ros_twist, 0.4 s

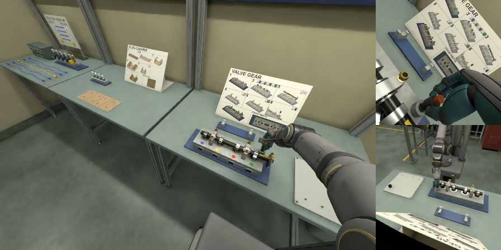R 493 75 105, 0 0 -100, 99 17 0, 14, tips 13 25 104, 20 51 106, 6 51 105. Base. Camera 10 199 596, 62 34 -71, 49 -87 0

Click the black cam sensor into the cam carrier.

twist: {linear: {x: 0.000, y: -0.001, z: -0.020}, angular: {x: 0.00, y: 0.00, z: 0.00}}
gripper: {position: 0.000}
thumb: {thumb_x: 0.000, thumb_y: 0.000, thumb_z: 0.000}
index: {index_x: 0.000, index_y: 0.000, index_z: 0.000}
middle: {middle_x: 0.000, middle_y: 0.000, middle_z: 0.000}
cmd_vel: {linear: {x: 0.000, y: 0.000}, angular: {z: 0.000}}
